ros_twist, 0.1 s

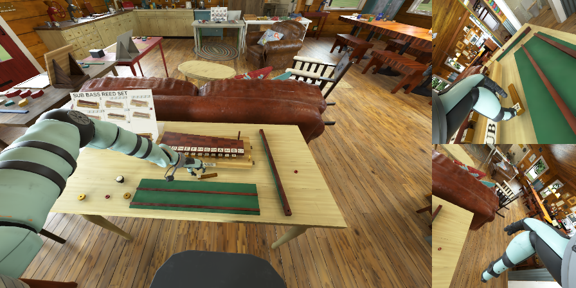R 451 -454 1308, 0 0 -100, 88 -48 0, 81, tips 13 -10 103, 18 89 104, 3 90 105. L 487 107 844, 6 -16 -99, -33 93 -17, 16, tips 12 -20 105, 13 -60 105, 6 -37 62. Base. Camera 104 3 1450, 69 4 -73, 6 -100 0

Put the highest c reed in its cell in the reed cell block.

right_twist: {linear: {x: 0.000, y: 0.000, z: 0.000}, angular: {x: 0.00, y: 0.00, z: 0.00}}
right_gripper: {position: 0.081}
right_thumb: {thumb_x: 0.000, thumb_y: 0.000, thumb_z: 0.000}
right_index: {index_x: 0.000, index_y: 0.000, index_z: 0.000}
right_middle: {middle_x: 0.000, middle_y: 0.000, middle_z: 0.000}
left_twist: {linear: {x: 0.000, y: 0.000, z: 0.000}, angular: {x: 0.00, y: 0.00, z: 0.00}}
left_gripper: {position: 0.016}
left_thumb: {thumb_x: 0.000, thumb_y: 0.000, thumb_z: 0.000}
left_index: {index_x: 0.000, index_y: 0.000, index_z: 0.000}
left_middle: {middle_x: 0.000, middle_y: 0.000, middle_z: 0.000}
cmd_vel: {linear: {x: 0.000, y: 0.000}, angular: {z: 0.00}}
